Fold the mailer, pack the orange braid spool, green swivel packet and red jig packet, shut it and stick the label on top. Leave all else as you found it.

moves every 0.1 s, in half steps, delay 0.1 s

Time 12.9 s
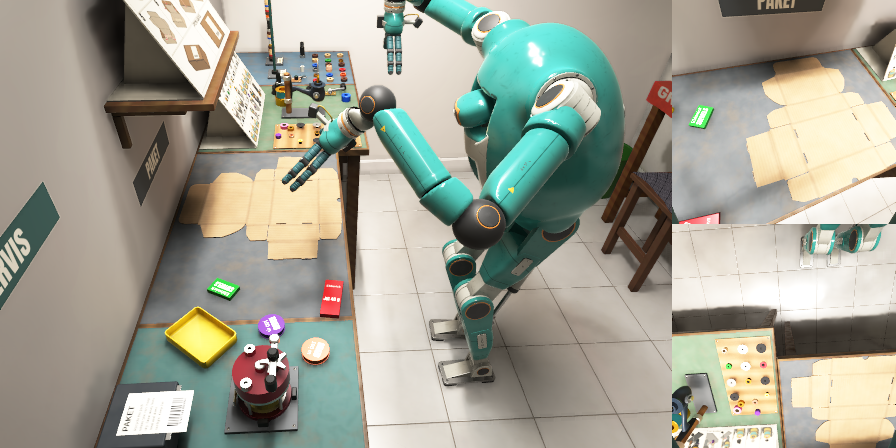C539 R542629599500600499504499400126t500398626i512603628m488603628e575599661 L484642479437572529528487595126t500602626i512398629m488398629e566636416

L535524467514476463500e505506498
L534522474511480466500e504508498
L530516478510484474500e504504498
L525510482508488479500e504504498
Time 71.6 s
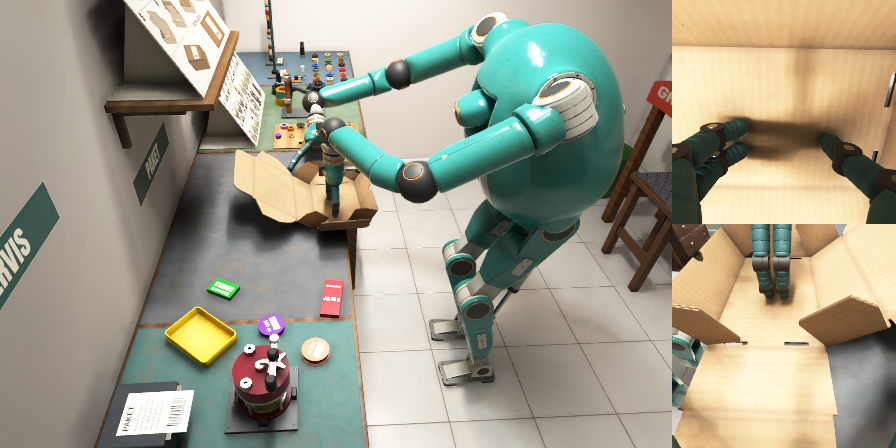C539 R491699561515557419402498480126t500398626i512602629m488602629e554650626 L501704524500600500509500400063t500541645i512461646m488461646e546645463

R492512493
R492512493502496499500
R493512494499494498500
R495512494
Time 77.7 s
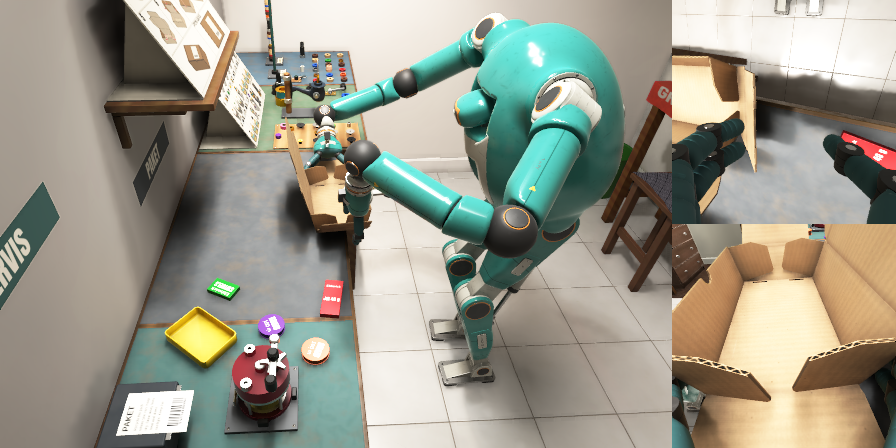C539 R497701549510547412401500489126t500412637i512588638m488586639e561657627 L512675464496595531512531406069t500544645i512457646m488457647e576632406

hold
L500530491496500500500t500496500i500505500m500504500
L500558485493500499500t500488500i500512500m500512500
R502502499 L499566492t500488500i500512500m500512500
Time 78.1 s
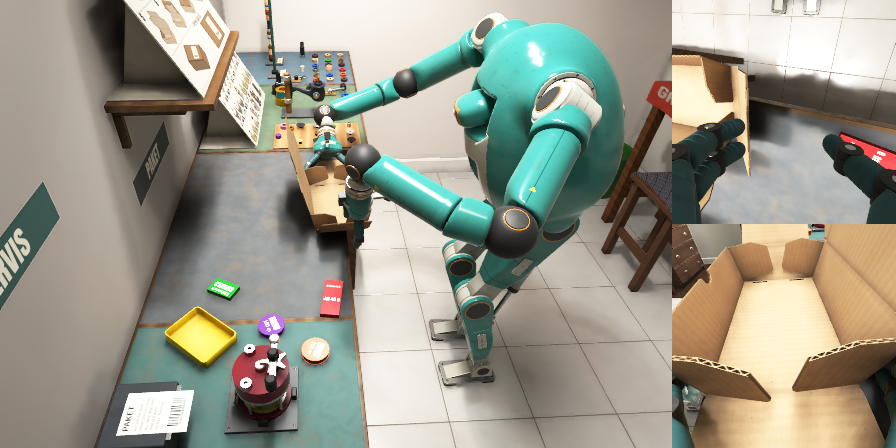C539 R497701549510547412401500489126t500412637i512588638m488586639e561657627 L512680463497596529512529405066t500542645i512459646m488459647e577633406

L497552503t500488500i500512500m500512500
L495532524504500500500t500489500i500511500m500512500
L494510540510498502500t500496500i500503500m500503500
L494492544520498504500t500498500i500502500m500502500
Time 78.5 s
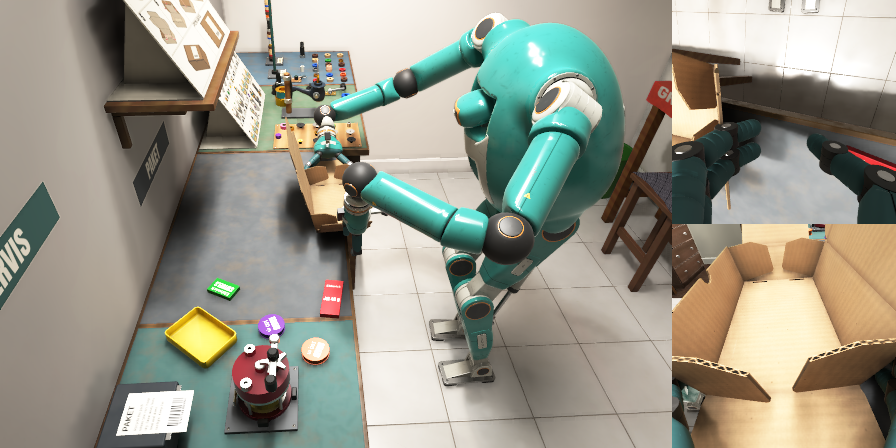C539 R497701549510547412401500489126t500412637i512589638m488586639e561657627 L511689465497595530512530406036t500527645i512474646m488474647e577638408

Ri500498501 L495488548526500504500t500497500i500501500m500502500
L492482556518500501500t500491498i500506499m500506499
L493478562506500499500t500486496i500510498m500510498
L493480543t500486495i500510497m500511497
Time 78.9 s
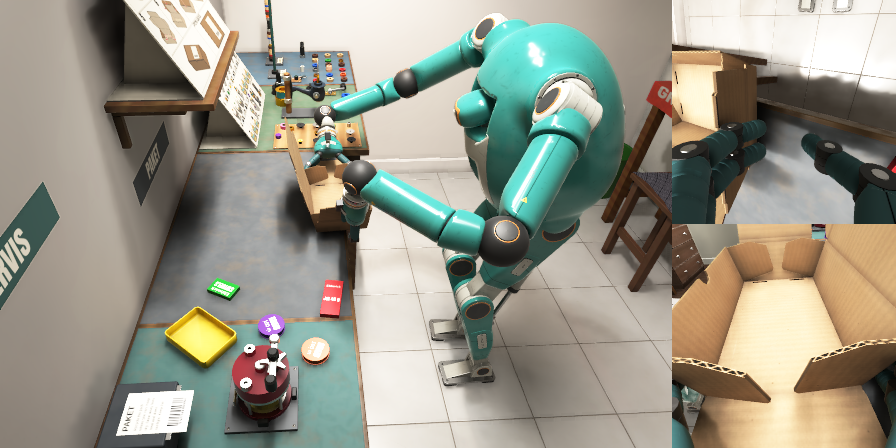C539 R498701549510547412401500489126t500411637i512590637m488586639e561658627 L510685477495590543512544411027t500522645i512478646m488478646e576641410

L498492516t500504502i500497501m500497501
hold
Li500491503
Li500496501
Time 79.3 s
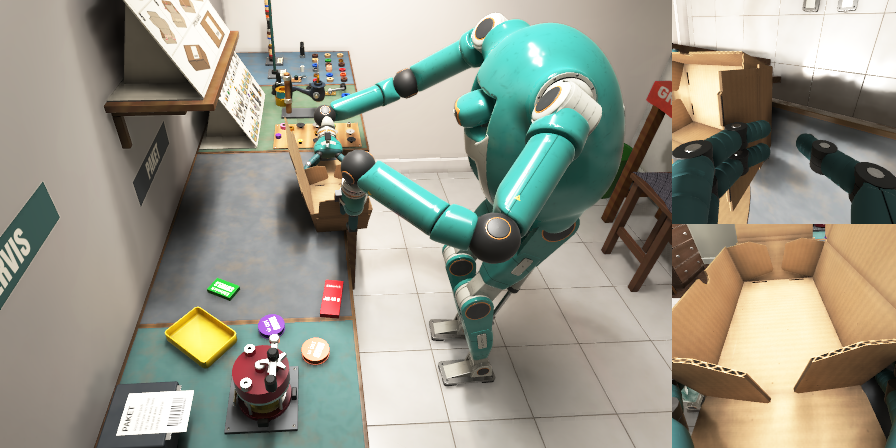C539 R498701549510547412401500489126t500411637i512589637m488586639e561657627 L509683480495590543512544411025t500521645i512479646m488479646e573641412

Lt500502500
hold
R500500500t500504502i500496502m500498501 L499500507503500501500
R501498502t500509505i500493504m500494503 L496496521504500500500
R502498504t500514507i500489506m500490505 L495494533504500500500
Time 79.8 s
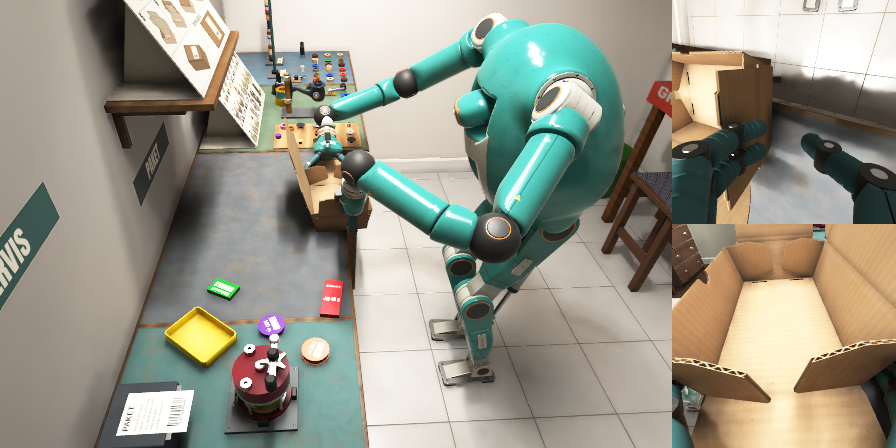C539 R498701549510547412401500489126t500412637i512589637m488586639e561657627 L509683481494590544512544411030t500524646i512477646m488477647e573642413

R500498504t500514507i500489506m500490505 L495494537504500500500
R502498504t500510505i500490505 L496496530
R501500502500498500500t500508504i500491504m500493503 Li500500501
R501500502t500507503m500492503 L499500503
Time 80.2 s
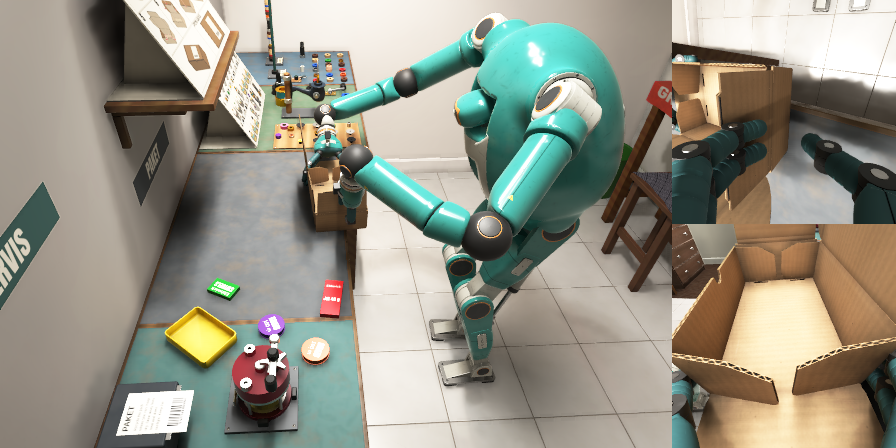C539 R498700550510547412401500489126t500422642i512582641m488578643e561657628 L508682488494588546512547412030t500524645i512477646m488477647e571643416

R501498502t500507503i500494503m500491504
Rt500507504i500494504m500490505
R501500502t500504502i500497502m500491504 Li500500499
Rt500502501i500499501m500494503
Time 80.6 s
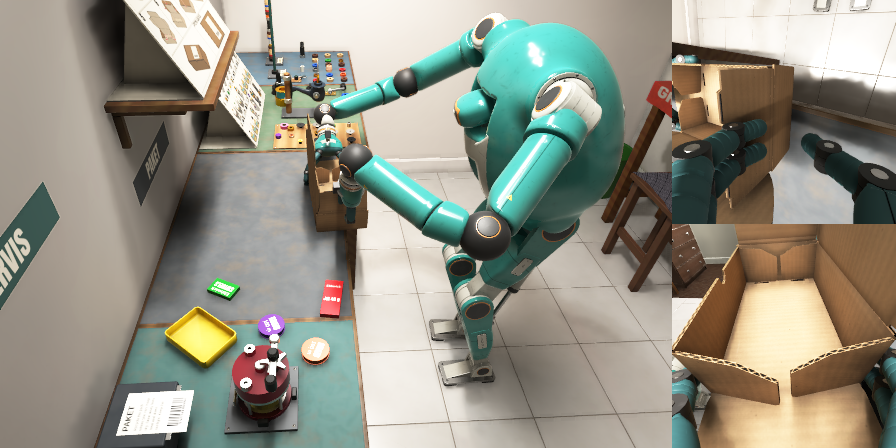C539 R498700550511547412401500488126t500423643i512579643m488577644e561657628 L508682488494588547512547412030t500524645i512477647m488477647e570643416

Rt500501501i500500501m500497502
Rt500501500m500498501
Rt500500501m500499500 L499502513504500500500
Ri500498500m500499500 L498508540512498501500
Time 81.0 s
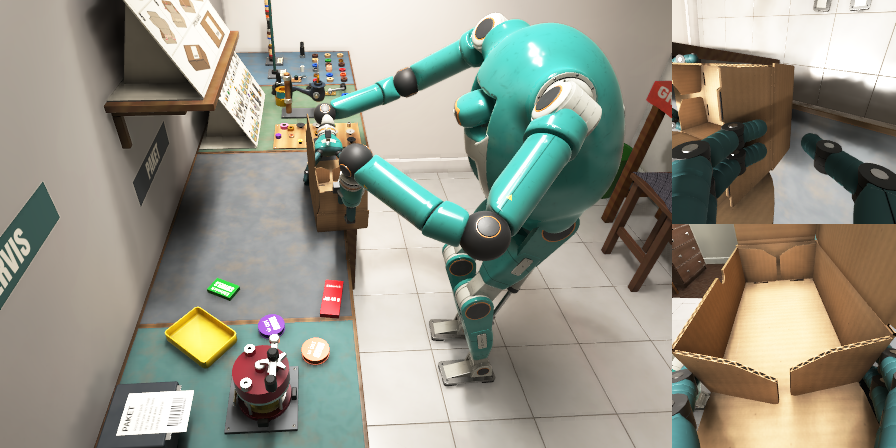C539 R498700550511547412401500488126t500421643i512581643m488577645e561657628 L508682488494588547512547412030t500524645i512477646m488477647e570643416

Rt500500501m500501500 L496518550517498503500
L496532541517500503500
Ri500498501m500501500 L495540528507500501500
Rt500502500 L495544524490500498500
